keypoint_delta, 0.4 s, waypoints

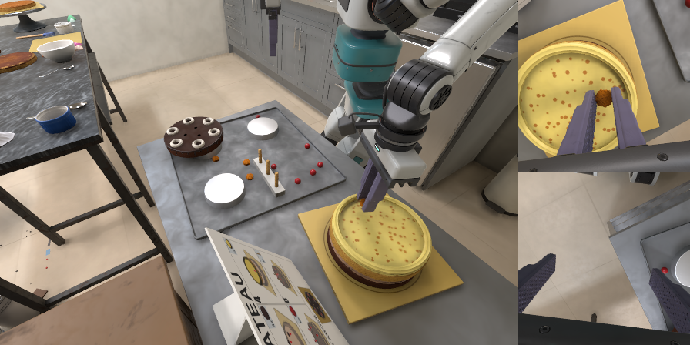R 43 327 1000, 0 100 0, -8 0 -100, 128. L 213 428 327, -1 100 1, -7 -1 100, 21. Base. Camera 545, -3 71 70, 100 5 0

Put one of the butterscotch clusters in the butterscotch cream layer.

R500500500500500500500500500 L559497435508501493496500503 B500500500
